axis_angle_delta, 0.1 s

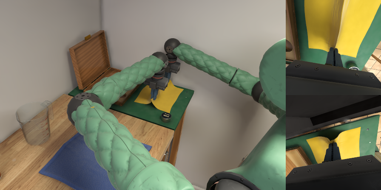R 863 -481 957, 3 1 -100, -91 -42 -3, 2. L 782 -310 957, 3 1 -100, -91 -42 -3, 2. Base. Camera 15 464 1719, 61 -55 -57, -64 -77 6

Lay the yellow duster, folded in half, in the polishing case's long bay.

right position: 0.8 0.7 4.7; rotation: 0.54 -0.83 0.11 2.3; gripper: 0.0
left position: 0.7 0.6 4.6; rotation: 0.56 -0.82 0.10 2.3; gripper: 0.0
base: 0.0 0.0 0.0
